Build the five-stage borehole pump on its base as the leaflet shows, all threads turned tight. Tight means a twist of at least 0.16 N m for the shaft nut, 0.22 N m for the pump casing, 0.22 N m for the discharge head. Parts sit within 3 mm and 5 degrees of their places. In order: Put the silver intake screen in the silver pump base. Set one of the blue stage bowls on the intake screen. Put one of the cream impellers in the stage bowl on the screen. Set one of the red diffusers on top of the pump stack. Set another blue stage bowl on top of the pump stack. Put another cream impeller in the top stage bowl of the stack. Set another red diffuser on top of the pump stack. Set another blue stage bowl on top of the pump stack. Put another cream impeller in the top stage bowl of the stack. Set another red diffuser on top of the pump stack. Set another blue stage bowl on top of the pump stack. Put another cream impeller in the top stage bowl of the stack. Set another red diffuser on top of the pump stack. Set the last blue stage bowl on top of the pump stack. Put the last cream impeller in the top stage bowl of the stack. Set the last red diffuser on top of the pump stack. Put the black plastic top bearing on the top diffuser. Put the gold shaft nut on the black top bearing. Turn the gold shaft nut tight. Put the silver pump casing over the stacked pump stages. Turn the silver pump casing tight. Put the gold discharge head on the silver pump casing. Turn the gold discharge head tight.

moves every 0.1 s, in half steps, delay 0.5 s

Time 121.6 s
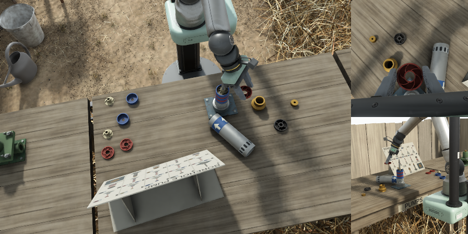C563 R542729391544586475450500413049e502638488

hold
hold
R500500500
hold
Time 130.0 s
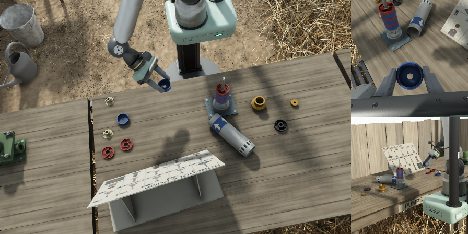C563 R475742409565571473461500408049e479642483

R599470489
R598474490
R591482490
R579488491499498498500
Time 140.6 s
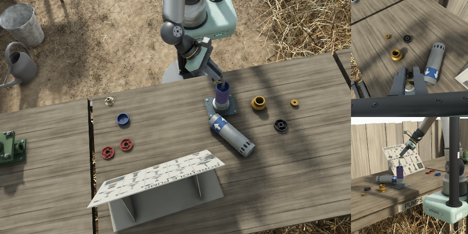C563 R524721401565571474463500407014e494635495

R500500500
R500504500
R500512500
R500520500
R500524500
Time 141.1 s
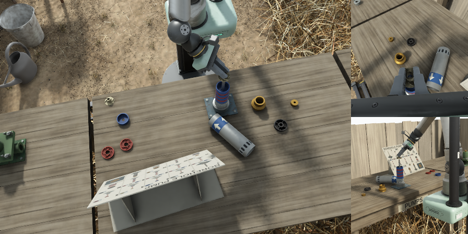C563 R527721402566571474463500407014e494635496

R500524500
R500524500
R500530500
R500540500
R500546500
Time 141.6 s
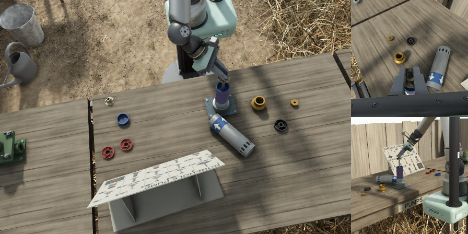C563 R527724402566571474463500407014e494636494

R500546500
R500538500
R500536500
R500530500
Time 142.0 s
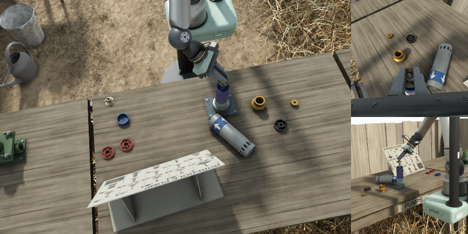C563 R527731402566571474463500407014e493637490

R500522500
R500520500501500502500
hold
hold
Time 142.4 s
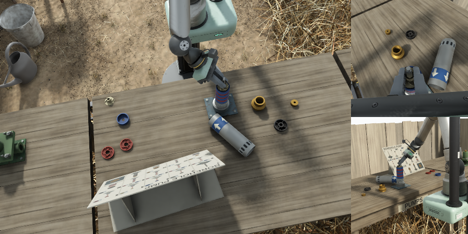C563 R527739402566570474463500407014e492639485

R500514500
R500508500
R500506500
R500502500502500504510
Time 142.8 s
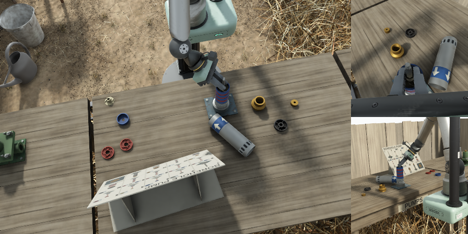C563 R527741402567570473463500407014e491639484

R500502500501500502507
R500498500
R494488500
R484480502501500502540
R458478504501500502540
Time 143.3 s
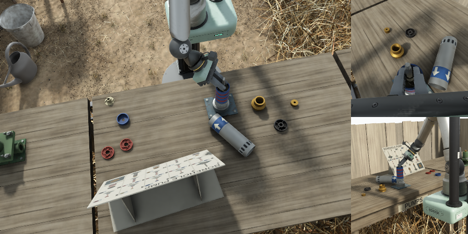C563 R527741402566570474463500407016e492639485

R433484506500500500540
R413500504500500500513
R402516498
R399530492502502499500
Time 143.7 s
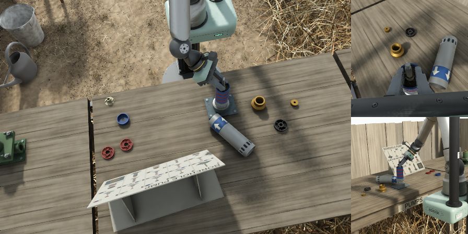C563 R526740402566570474463500407021e492638486

R400536488
R405538475500504500500
R409536460500508500500
R414534445500510500500
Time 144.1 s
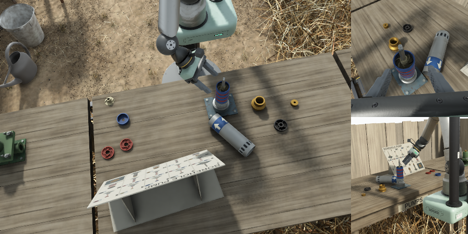C563 R510738403565571474463499407069e487639486

R417530437500508500500
R419530436500508500500
R418530439498506501500
R417532442498506501500
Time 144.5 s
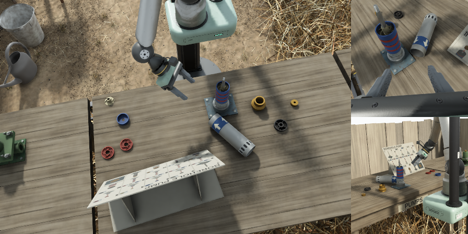C563 R489745399565571472461500408069e478645476

R414534445
R412532450500504500500
R410534451500504500500
R413536452498504501500
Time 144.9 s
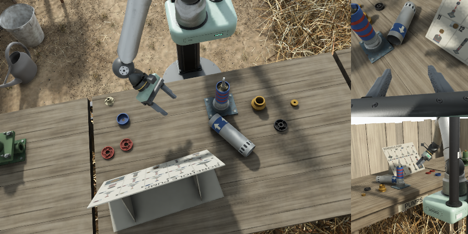C563 R470752386564571469455501411069e468656464

R413538454498504501500
R420538460
R431536466
R453528476500502500500
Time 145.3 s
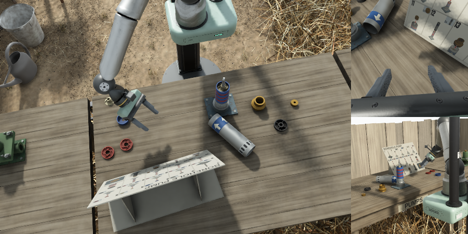C563 R451759374563571467453501412069e458671454

R475522487
R491512495
hold
hold
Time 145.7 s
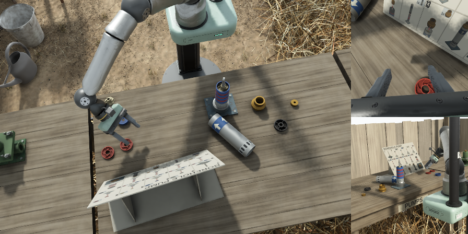C563 R433768365562571466452500413069e447690448

hold
R499518498
R499534498
R499536498
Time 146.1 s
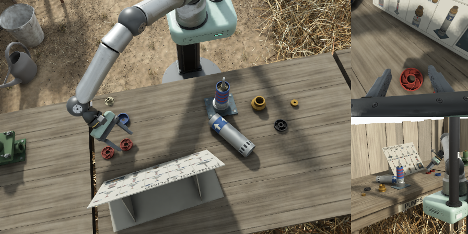C563 R428772362562571466451501413069e445696447

R500526500
R500514500
R500506500
hold
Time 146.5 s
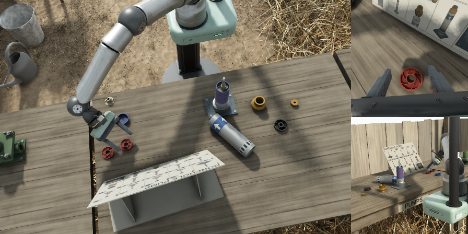C563 R428774362562571465451500413069e445698446

hold
R500500500500500500464
hold
hold
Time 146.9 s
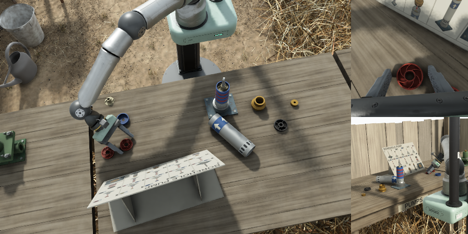C563 R427779362562571465451500413069e444700446

hold
R501494502
R503484501
R513468505
R531452513
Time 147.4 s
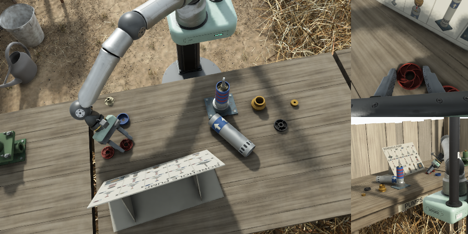C563 R427779362562571465451500413050e444700446

R552444521500498500500
R570446527500496500500
R580450531
R585450536500496500500
